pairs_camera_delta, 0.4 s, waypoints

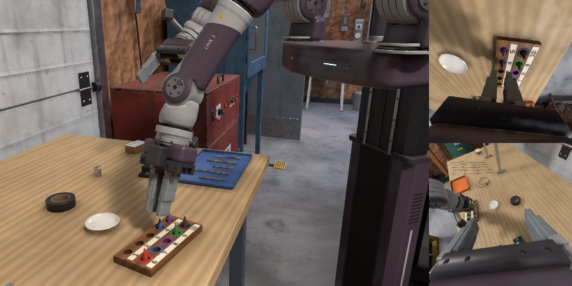R -136 -155 877, -48 75 -46, -81 -18 55, 94. L -106 121 690, -21 98 -1, 83 18 -53, 18. Camera 390, 0 -95 -31

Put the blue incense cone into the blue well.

R: position x=+1 y=+0 z=+0 rotation rx=+0.0 ry=-0.1 rz=+0.0 | L: position x=-1 y=+25 z=+8 rotation rx=+1.0 ry=+0.7 rz=-0.4
